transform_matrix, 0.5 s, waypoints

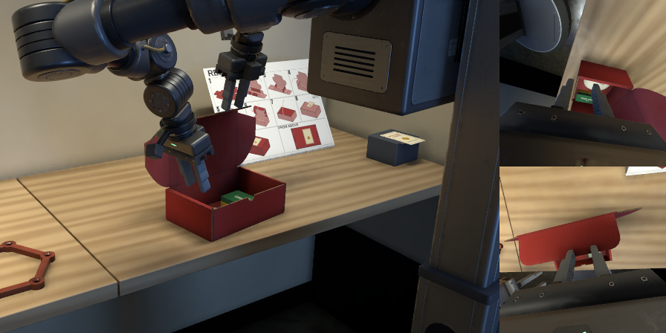R 521 -34 266, 26 1 -97, 3 -100 0, 30. L 427 147 146, 1 -34 -94, 100 3 0, 34. Base. Camera -459 876 590, 67 -66 -33, -69 -72 4
right matrix: 0.965 0.032 0.259 0.521 0.031 -0.999 0.009 -0.034 0.259 -0.001 -0.966 0.266; gripper: 0.030
left matrix: -0.031 0.999 0.014 0.427 0.939 0.034 -0.342 0.147 -0.343 0.002 -0.939 0.146; gripper: 0.034
base: 0.000 0.000 0.000

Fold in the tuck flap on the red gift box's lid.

right matrix: 0.966 0.036 0.256 0.532 0.035 -0.999 0.009 -0.034 0.256 0.000 -0.967 0.192
left matrix: -0.032 0.999 0.013 0.428 0.939 0.034 -0.342 0.147 -0.342 0.002 -0.940 0.146
